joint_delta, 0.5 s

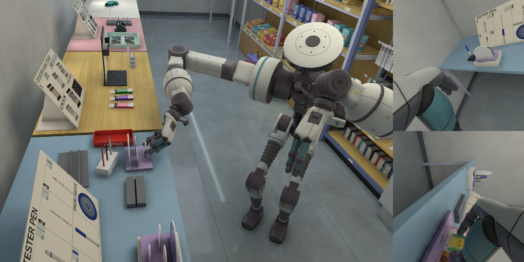R joints -21 93 50 127 27 -46 6, 719 -474 61, 57 -59 -56, 72 69 1, 23, tips 22 28 153, 22 87 155, 9 56 78. L joints 138 45 -70 112 74 -98 62, 724 134 290, 0 0 -100, -100 0 0, 119, tips 22 14 152, 30 -130 154, 6 -130 154. Torso joints 278. Base. Camera 1601 214 887, -74 -38 -55, -50 86 8

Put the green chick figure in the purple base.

R490502492496464517520484t501515497i502484497m500500500 B500500500
